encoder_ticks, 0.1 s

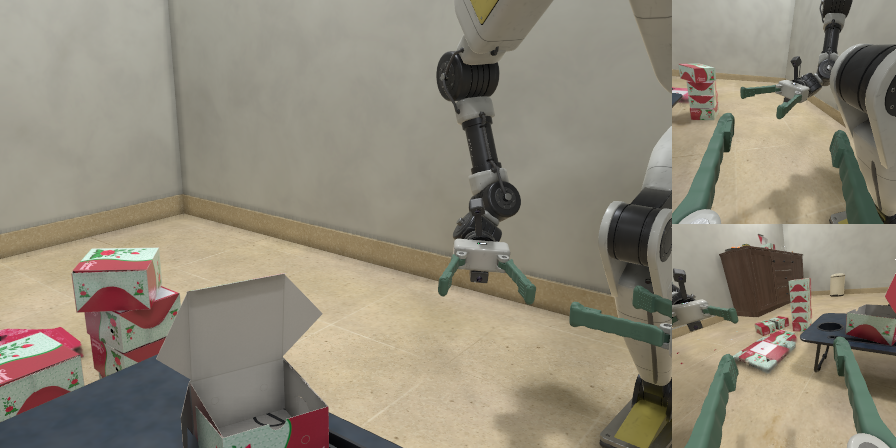R joints 13 42 -50 80 46 47 -146, 326 -301 353, 85 52 -7, 53 -85 5, 124. L joints 87 17 -120 74 13 41 -144, 335 -103 380, -33 -94 -7, -94 34 -3, 124. Torso joints 114. Camera 1220 135 746, -73 -62 -28, -65 76 -1
2197,2521,1479,2959,2576,2582,388,124,3033,2239,681,2888,2198,2519,406,124,114

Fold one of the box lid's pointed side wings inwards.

2199,2522,1476,2958,2577,2581,389,124,3031,2239,684,2886,2195,2522,404,124,113
